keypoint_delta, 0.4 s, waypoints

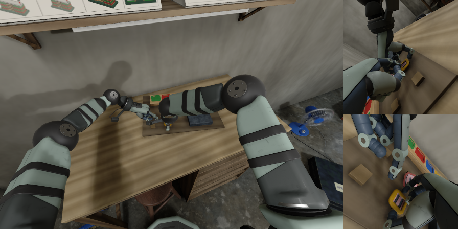R -20 576 448, 1 100 -3, 0 3 100, 26, tips 14 13 91, 13 66 91, 5 37 62, -8 34 55. L -119 549 454, 25 97 2, -97 25 -4, 0, tips 27 -65 79, 24 -92 102, 5 -34 54, -8 -32 49. Base. Head -8 48. Camera 590, 0 75 67, 100 0 0

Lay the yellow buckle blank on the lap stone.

R500500500499500505499500494t500505500i500495500m500500500r500500500 L499500499t500500500i500499500m500500501r500500500 B500500500
